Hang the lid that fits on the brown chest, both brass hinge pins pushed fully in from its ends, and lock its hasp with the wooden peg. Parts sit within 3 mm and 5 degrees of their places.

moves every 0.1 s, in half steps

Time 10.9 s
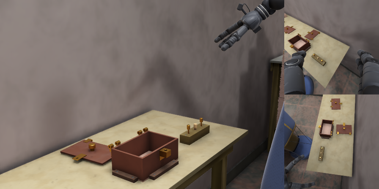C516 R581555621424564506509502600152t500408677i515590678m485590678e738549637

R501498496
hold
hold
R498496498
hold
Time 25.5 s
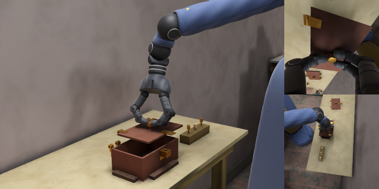C516 R504612539486593466590497456013t500480658i515515659m485516660e624500546

R473518447
R483510465502500500500
hold
R500496498
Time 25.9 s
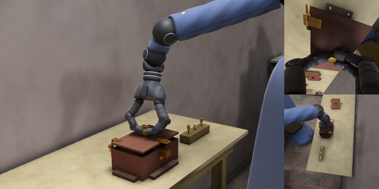C516 R500615532486593467590498456013t500480658i515515659m485516660e620501546

hold
hold
hold
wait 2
R496500499
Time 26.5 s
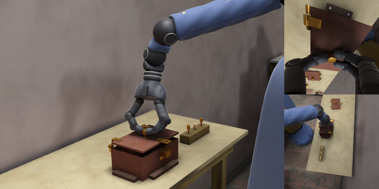C516 R501615532486593467590498456013t500480658i515515659m485516660e620502546

R494504501498500500500
R496508499t500512495m500488493
R498510500
R498510498
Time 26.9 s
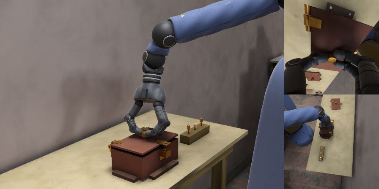C516 R500618532486593466590497456013t500479659i515515659m485516660e619503547

R498508498
R498508498
R498508498
hold
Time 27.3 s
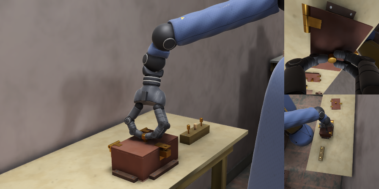C516 R500620532486593466590497456013t500480658i515515659m485516660e619505548

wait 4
Rt500506498i500495498m500493497
Rt500499500i500499500m500499500
R498500498t500498500i500501500m500501500
Rt500497500i500503500m500502500
R498498498t500497500i500504500m500503500
R498492498t500492502i500511500m500508500
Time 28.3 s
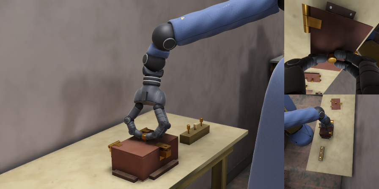C516 R500620532486593466590497456019t500476659i515517660m485519660e619505548

R498480498t500494500i500513500m500511500e499486494
R500464500500502500500i500508500m500508499
R512446511494518499500m500503500
R523438526486536497500
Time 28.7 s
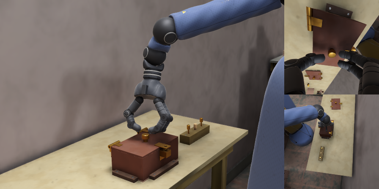C516 R500614533485593466589497454035t500471659i515528660m485528660e623501547

R534450541477558495500
R538470548469574491500t500501500
R542484551462580487500
R542488549458580486500e605596545
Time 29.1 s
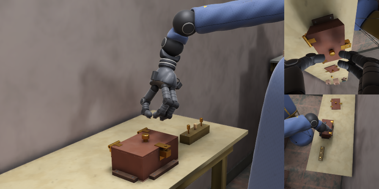C516 R509605543470586458552478418034t500471658i515528660m485528660e644514556

R542492551454578485500e603598536
R545492553451576483500
R548496558445572481500
R550498561443568481500
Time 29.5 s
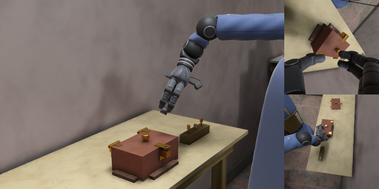C516 R518603555454573450498443418034t500471659i515528660m485528660e666535562

R553502563439566478500
R553504563437564477500
R551506563434558477500
R551508563432554476500e557592495
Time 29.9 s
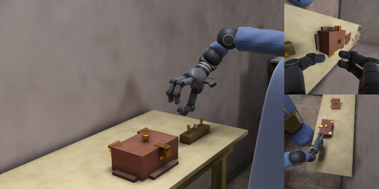C516 R530604569439558445456418463034t500471659i515528660m485528660e682557563

R551508563428552475500e553588492
R550510561426548475500
R548514558424544474500
R545514555422540474500
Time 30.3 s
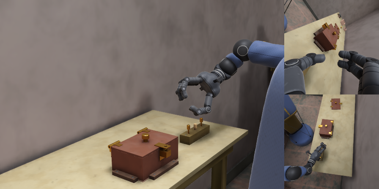C516 R540606581429542443439423519034t500471659i515528660m485528660e692576560

R543516553420534473500
R540520550418530475500
R540524550416526474500
R540530548419520475500
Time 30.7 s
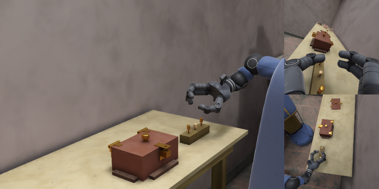C516 R551610595420519443440471575034t500471659i515528660m485528660e695595556

R534538541442512483500
R522540528467506490500e488516497
R509524512486502497500e492500500
hold
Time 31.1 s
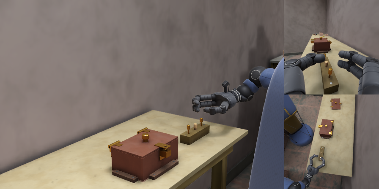C516 R556618602417508444444500583034t500471659i515528660m485528660e694601555

hold
hold
hold
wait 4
R497498495
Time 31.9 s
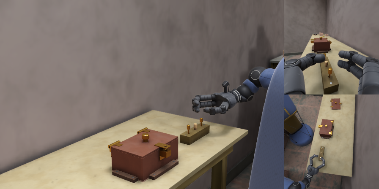C516 R556618602417509444444500583034t500471659i515528660m485528660e694601555

hold
hold
hold
R499512496t500504500i500495500m500495500
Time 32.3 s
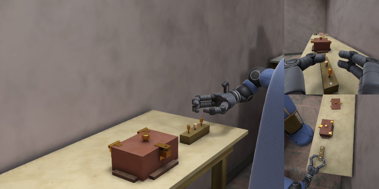C516 R556618602418509444444500583034t500471659i515528660m485528660e693601555

R501528494
R501534494498502500500t500504500
R501532494t500501499m500498499
R501528494t500501500m500499500
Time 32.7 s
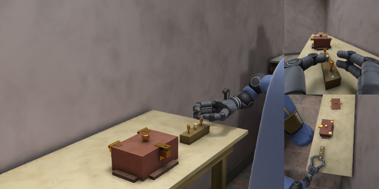C516 R557626601417508445445501583025t500475658i515523660m485523660e694604554

R499522496t500500499i500498499m500498499
R498520498t500503499i500496499m500495499
R498518498t500501500i500499500m500499500
R499510496t500500501i500501501m500501501
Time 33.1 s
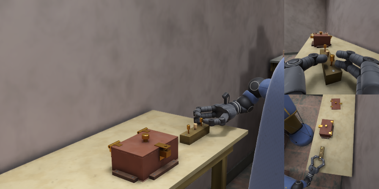C516 R557630601417508445445501583021t500477657i515521659m485520659e693606554

hold
Rm500502501
Rm500502501
Rm500502501
hold
Rm500503501
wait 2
R498498500t500505500i500495500m500496501
R498498502
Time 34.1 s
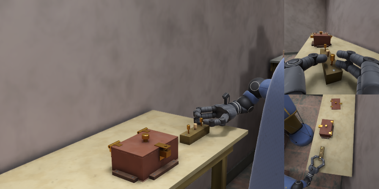C516 R557630601417508445445501583021t500477659i515522660m485521660e693606554

Ri500495500m500495500
Rt500503500i500495500m500495500
Rt500503500i500495500m500495500
Rt500503500i500495500m500494500
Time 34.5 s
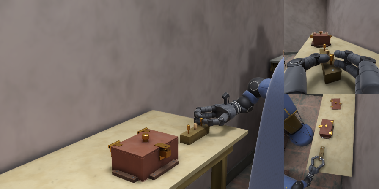C516 R557630602417508445445500583011t500482659i515515660m485517661e692605554

Rt500501500i500495500m500494499
Rt500498500i500500499m500494499
Rm500493499
Ri500501499
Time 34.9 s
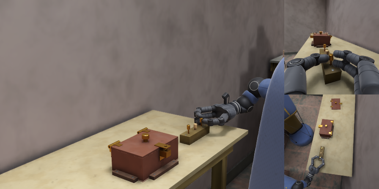C516 R557630602417508445445500583009t500482659i515513660m485514661e692605554

R501498496t500501499m500497499
Rt500505498i500497499m500496497
Rt500509495i500493497m500493495
Rt500511494i500491496m500491494
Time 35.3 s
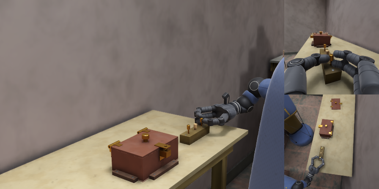C516 R557630601417508445445500583005t500484658i515513659m485511660e693605554

R498494498t500509495
R498486498t500509496i500491496
R498474498m500492496
R500464498t500506498i500493497m500495498
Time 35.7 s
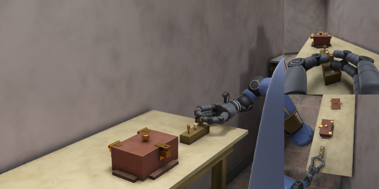C516 R557628602417508445445501583003t500485657i515513659m485509659e693605554

R498458498
R499460496t500506497
R497474495
hold
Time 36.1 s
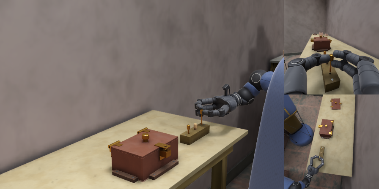C516 R557621601417509445445501583003t500485658i515512660m485509660e694603554

hold
R498498498
hold
hold
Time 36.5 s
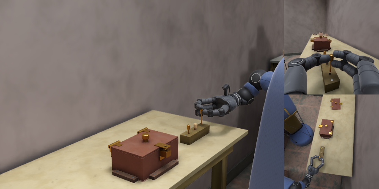C516 R557621602417508445445501583003t500485658i515512660m485509660e694603554

R493480494514500503500
R486464491531500507500
R480460487556498515500t500507496e523452507
R476472486578496520500m500496498
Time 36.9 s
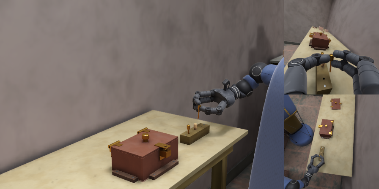C516 R554615600417518448445472578003t500485658i515512660m485509660e697598555

R474478486588492520500t500508496i500492496m500495498
R473484484590488521500t500509495i500491495m500494497
R473486485588482518500i500490495
R473490485589480514500t500510495i500489495m500493497
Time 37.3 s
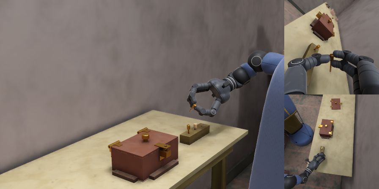C516 R548613598418538457446424536003t500485658i515512660m485509660e701586556

R469492483588476512500
R468494480586470509500e494424509
R465494482585466507500e486418509
R464496479585464505500
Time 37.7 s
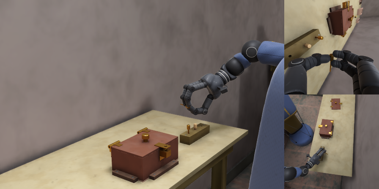C516 R541613595423556469451418471003t500485658i515512660m485509660e700570558

R462498479584460503500
R464500479580456498500
R464502479577452495500
R462504477576450493500e451420507
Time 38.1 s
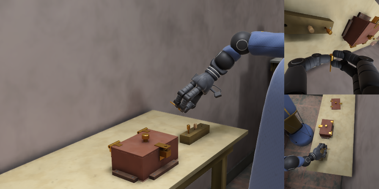C516 R534615591432571482471452417003t500485658i515512660m485509660e693554560

R462504477574448490500e443418505
R462504477573444486500e436418504
R462506477570440483500e426420501
R464510477566440480500e416420497
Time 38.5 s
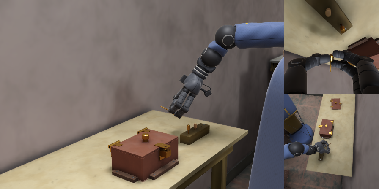C516 R526617588445583497510503401003t500485658i515512660m485509660e680536561

R464510479563438477500e413418492
R464510477559436475500e404422488
R463512475556434470500e395422482
R463516473552436469500e390430479
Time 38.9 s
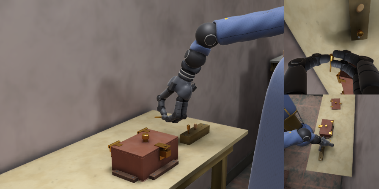C516 R519620584460591512558535426003t500485658i515512660m485509660e660518558

R462522471536452476500t500511493i500489493e407456483
R466526470520470484500e428482490
R480518481510486492500
R494502492t500509495i500490494m500495498
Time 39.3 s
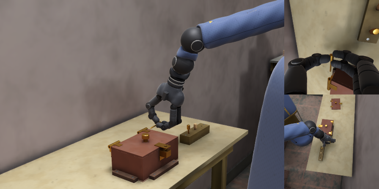C516 R513625580467593518575537445002t500485658i515512660m485509660e645512555

Rt500507496i500492495m500496499
hold
hold
hold
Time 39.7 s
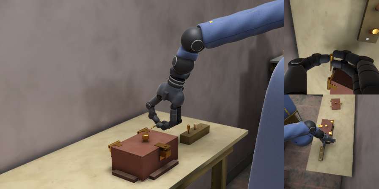C516 R513625579467593518574537444003t500485658i515512659m485509661e645511555

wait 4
R500498498
hold
hold
R498498498
hold
R497498497
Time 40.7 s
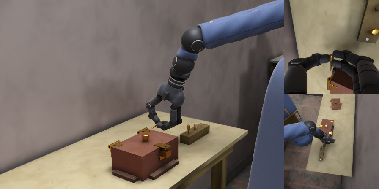C516 R514625579467593518574537444003t500485658i515512659m485509661e645512555

R494494490497500503500
R490490481492498506500
R488488479492498508500
R488488479492498508500
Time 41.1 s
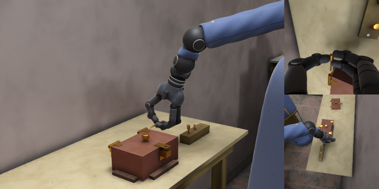C516 R512624577464592514574538444003t500485658i515512659m485509661e647513556

R488496483
R491504488
R490506491
R492504492
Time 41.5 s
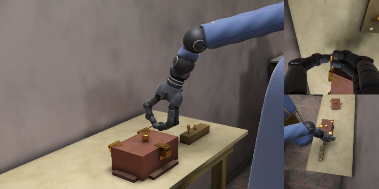C516 R510624574461591511573538443003t500485658i515512659m485509661e647515557

R494500492
R496496491
R496494491
R496496491
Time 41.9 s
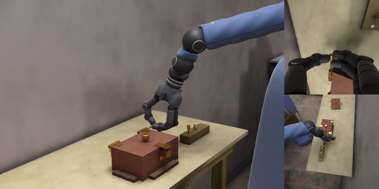C516 R509624573461591511573538443003t500485658i515512659m485509661e646515557

hold
Rt500508495m500495497
Rt500509495i500491495m500494497
Rt500510494i500490494m500493496
Rt500511494i500489494
hold
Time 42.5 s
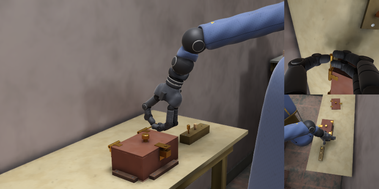C516 R509624573461591511573538443003t500485658i515512659m485509661e646515557

hold
R490496490
R486496480
R483498476
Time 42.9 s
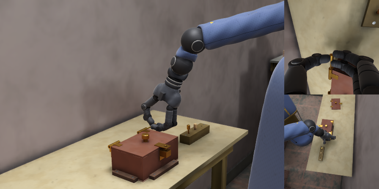C516 R508624571461591511573538443002t500485658i515512659m485509661e645515557

R483498478
R487496485
hold
hold
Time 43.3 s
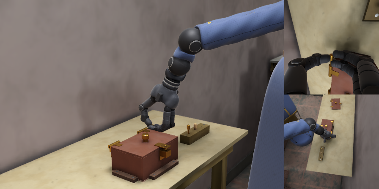C516 R506624569461591511573538443002t500485658i515512659m485509661e643515556

hold
hold
R498498498t500505497i500494497m500497498
Rt500499500i500499500m500499500
R500498500t500499500i500501500m500502500
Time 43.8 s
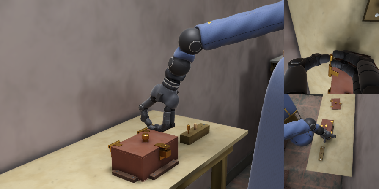C516 R506624569461591511573538443004t500484659i515512660m485509661e643515557

Rt500498500i500503500m500503500
Rt500497500i500504500m500504500
R500498500t500492500i500508500m500512500
R511496513t500492500i500508500m500512499
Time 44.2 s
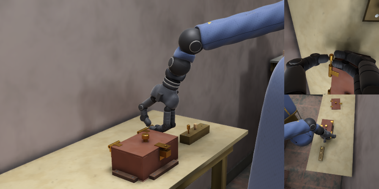C516 R506624569461591511573538443013t500480659i515517660m485514661e643515557

R522496528t500496499m500509499
R526496537
R518496537505502497500t500501500m500501500e504496499
R495492530512506491500e460474487
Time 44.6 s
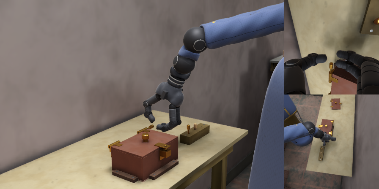C516 R511624577462592513573538443024t500476658i515522660m485523660e647515557

R473486520518510486500e425466479
R467486503515508487500
R474492488
R482496479
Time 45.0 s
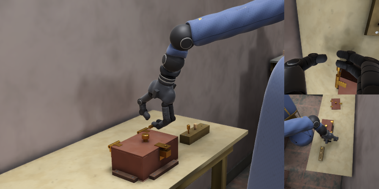C516 R506622579470593522573538443024t500476659i515523660m485523660e635509553

R483496476502500500500
R480498473
R478498472
R484498480
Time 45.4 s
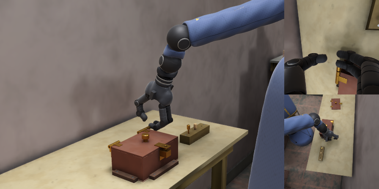C516 R503622575470592523573538443024t500476659i515523660m485523660e631508552

hold
hold
hold
hold
R498496498t500495500i500505500m500505500
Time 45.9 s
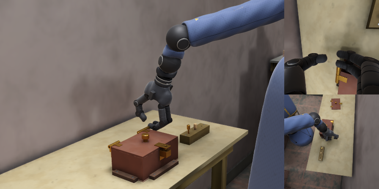C516 R503622575470592523573538444024t500476659i515523660m485523660e631508552

R505490505498504502500m500506500
R516468512488518509500m500506500
R527450515475534519500m500504500
R532452512459550526500m500501500e594542528
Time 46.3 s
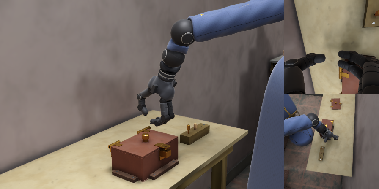C516 R506616577466592519563537432034t500471659i515527660m485529660e640510554

R529464507446562531500m500499500e599568533
R525474506438568529500e599584533
R528478504435566526500e594592528
R528480502432564521500e589598523
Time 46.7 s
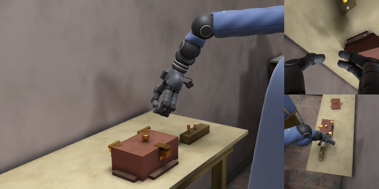C516 R511610578453588502522514403034t500471659i515527660m485528660e661525560

R530482503428562518500e582600517
R532484503423560513500
R534486502420556508500
R533490501419552504500
